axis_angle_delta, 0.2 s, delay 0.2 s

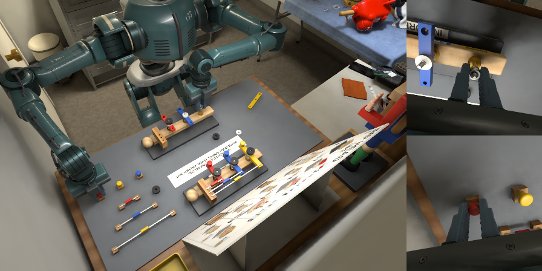R 427 -492 902, 1 0 -100, 0 100 0, 16. L 340 -33 959, 1 0 -100, 1 100 0, 15. Base. Camera 895 -431 1699, -48 36 -80, 58 82 2

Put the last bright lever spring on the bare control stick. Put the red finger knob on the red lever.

right position: 0.0 0.0 0.0; gripper: 0.0
left position: 0.0 0.0 -2.1; gripper: 0.0
base: 0.0 0.0 0.0
